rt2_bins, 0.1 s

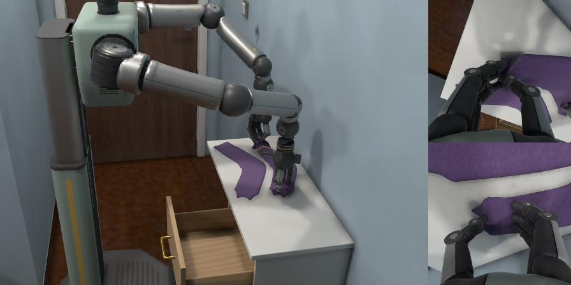R 623 -140 839, 0 0 -100, 41 91 0, 41, tips 0 -31 145, 23 28 146, 0 28 146, -23 28 146. L 600 145 870, 0 1 -100, 55 -83 0, 0, tips 0 8 145, 23 2 145, 0 -9 148, -23 0 145. Base. Camera 193 -1502 1805, 12 86 -50, 99 -12 3

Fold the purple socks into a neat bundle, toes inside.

0 129 129 128 128 128 128 188 128 129 128 128 127 128 128 126 128 128 127 128 128 128 128 128 128 128 255 128 128 128 128 128 128 128 128 128 128 128 128 128 128 128
